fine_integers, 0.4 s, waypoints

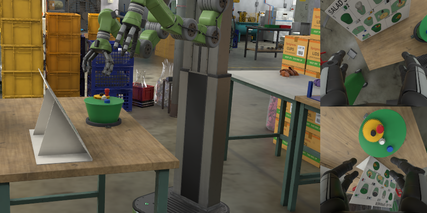R 534 -73 236, 32 15 -94, -41 91 1, 78, tips 18 -47 146, 18 48 147, -18 48 147, -18 -48 147. L 630 247 371, 34 3 -94, -72 -63 -28, 126, tips 18 74 147, 18 -74 147, -18 -74 147, -18 74 147. Base. Camera 1699 1610 572, -66 -71 -23, -74 67 5
53399,-7326,23557,-5806,27273,1214,7814,1831,-4652,14637,1842,4762,14662,-1842,4785,14683,-1842,-4762,14672,63022,24654,37095,-26571,12491,-4447,12610,1842,7399,14658,1842,-7407,14654,-1842,-7407,14654,-1842,7407,14654,0,0,0

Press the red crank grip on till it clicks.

53156,-9227,23786,-5824,27360,1144,8011,1831,-4818,14686,1842,4744,14633,-1842,4804,14681,-1842,-4716,14670,63092,24676,37045,-26566,12485,-4460,12610,1842,7401,14657,1842,-7410,14652,-1842,-7410,14652,-1842,7410,14653,29,5,1
